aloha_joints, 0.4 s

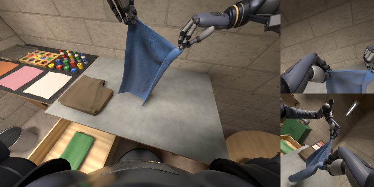R joints -60 118 76 97 158 -58 -59, 491 -165 1190, 7 49 -87, 11 86 49, 0, tips 13 42 124, 21 50 126, 2 49 126, -13 47 122, -27 49 110. L joints 132 38 -92 113 78 -66 89, 505 23 1273, 30 -39 -87, -94 2 -33, 0, tips 16 -37 125, 21 -52 126, 3 -50 126, -13 -47 121, -28 -49 109. Torso joints 663. Base. Head 0 53. Camera 125 0 1367, 61 0 -80, 0 -100 0
[2.312, 0.655, -1.611, 1.978, 1.369, -1.151, 1.552, 0.00, 0.016, -0.037, 0.125, 0.021, -0.052, 0.126, 0.003, -0.050, 0.126, -0.013, -0.047, 0.121, -0.028, -0.049, 0.109, -1.055, 2.054, 1.335, 1.693, 2.765, -1.017, -1.037, 0.00, 0.013, 0.042, 0.124, 0.021, 0.050, 0.126, 0.002, 0.049, 0.126, -0.013, 0.047, 0.122, -0.027, 0.049, 0.110, 0.663, 0.000, 0.000, 0.000, 0.000, 0.919]

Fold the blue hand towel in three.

[2.413, 0.551, -1.607, 1.891, 1.377, -1.230, 1.449, 0.00, 0.020, -0.075, 0.107, 0.019, -0.028, 0.115, 0.005, -0.040, 0.120, -0.012, -0.047, 0.122, -0.028, -0.049, 0.109, -1.161, 2.060, 1.344, 1.782, 2.829, -0.852, -1.135, 0.00, 0.020, 0.075, 0.106, 0.019, 0.029, 0.116, 0.005, 0.038, 0.120, -0.013, 0.047, 0.122, -0.027, 0.049, 0.110, 0.664, 0.000, 0.000, 0.000, -0.001, 0.919]
